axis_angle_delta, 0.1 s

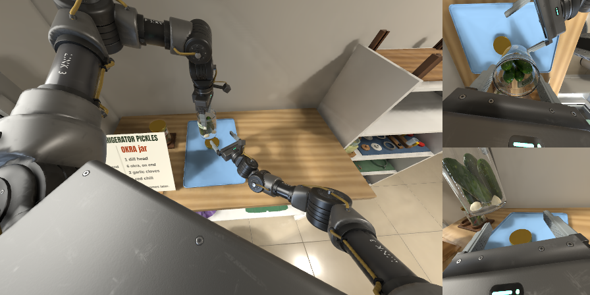R 558 241 143, 53 85 -5, 85 -53 1, 109. L 532 304 285, 0 0 -100, -96 -28 0, 81. Base. Head 26 53. Camera 117 33 722, 54 26 -80, 43 -90 0

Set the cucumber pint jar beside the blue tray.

right position: 0.0 0.0 0.0
left position: 1.4 -5.3 -0.4; rotation: -0.09 -0.04 -0.99 5.0; gripper: 7.0
